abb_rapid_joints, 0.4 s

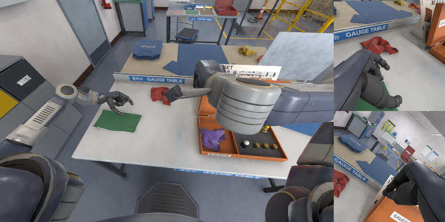R joints 32 105 -65 131 51 -102 86, 428 -64 350, 48 4 -88, 87 7 48, 0, tips 7 47 123, 19 43 123, 6 44 72, -10 40 64, -21 39 58. L joints 80 68 -86 89 117 -64 -8, 460 243 149, -24 -66 -71, -94 35 -1, 42, tips 15 -8 124, 15 -86 125, 7 -44 74, -10 -40 66, -21 -39 59. Torso joints 552. Base. Head 5 52. Camera 108 8 606, 61 5 -79, 9 -100 0
T_ROB_R: MoveAbsJ [32.2,105.2,-64.6,130.7,51.1,-102.0,86.4], vmax, fine, tool0;
T_ROB_R: g_MoveTo 0.0;
T_ROB_R: Set_thumb [7.3,47.1,122.9];
T_ROB_R: Set_index [18.6,43.0,122.8];
T_ROB_R: Set_middle [6.4,43.8,71.6];
T_ROB_R: Set_ring [-9.7,40.2,63.9];
T_ROB_R: Set_little [-21.0,39.3,57.5];
T_ROB_L: MoveAbsJ [79.6,68.3,-85.9,88.9,117.2,-63.9,-7.5], vmax, fine, tool0;
T_ROB_L: g_MoveTo 41.8;
T_ROB_L: Set_thumb [14.8,-7.8,124.3];
T_ROB_L: Set_index [14.9,-85.6,125.5];
T_ROB_L: Set_middle [6.5,-43.6,74.3];
T_ROB_L: Set_ring [-9.8,-40.2,65.8];
T_ROB_L: Set_little [-21.5,-39.0,59.3];
Set_torso [552.3];
Set_base [0.0,0.0,0.0];
Set_head [5.0,52.0];

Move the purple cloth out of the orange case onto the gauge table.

T_ROB_R: MoveAbsJ [24.6,107.3,-67.7,126.7,49.6,-104.2,89.1], vmax, fine, tool0;
T_ROB_R: g_MoveTo 0.5;
T_ROB_R: Set_thumb [12.4,43.1,124.8];
T_ROB_R: Set_index [19.9,51.2,124.9];
T_ROB_R: Set_middle [6.4,43.8,73.4];
T_ROB_R: Set_ring [-9.7,40.3,65.6];
T_ROB_R: Set_little [-20.9,39.3,58.3];
T_ROB_L: MoveAbsJ [81.9,66.6,-87.9,92.0,117.5,-59.7,-2.4], vmax, fine, tool0;
T_ROB_L: g_MoveTo 41.7;
T_ROB_L: Set_thumb [14.8,-7.8,124.4];
T_ROB_L: Set_index [14.9,-85.5,125.5];
T_ROB_L: Set_middle [6.5,-43.5,74.3];
T_ROB_L: Set_ring [-9.8,-40.1,65.8];
T_ROB_L: Set_little [-21.3,-39.0,59.3];
Set_base [-0.1,0.1,0.0];
